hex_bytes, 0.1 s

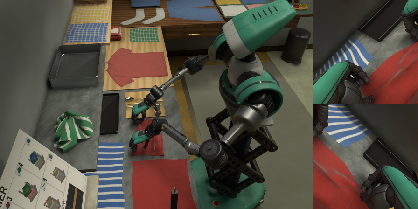R -105 1187 1187, -2 100 0, -98 -2 -20, 0, tips 16 43 122, 21 56 125, 4 54 124, -12 52 122, -27 54 109. L -90 1170 990, 1 100 1, 99 -1 -13, 30, tips 15 -25 124, 21 -69 125, 4 -69 125, -13 -70 122, -27 -71 109. Base. Camera 1210, 0 66 75, 100 0 0

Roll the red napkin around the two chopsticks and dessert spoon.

800800800800800800FE880080F7F98008008008007F38018007F18008008008007EE7A382E80D8027D2AD58008008008008008008008008008007F4800800800800800800800
